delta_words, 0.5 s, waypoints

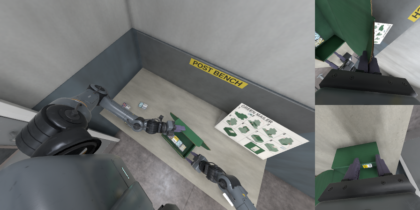R 238 853 -36, -35 86 37, -72 0 -69, 46. L 162 683 130, 94 35 0, 33 -89 31, 7. Base. Camera 942, 0 92 40, 100 0 0

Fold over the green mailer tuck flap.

R left 2 down 5 near 4 tipnear 1 open 1 L down 1 away 1 tipaway 1 tipright 1 open 35 B500500500
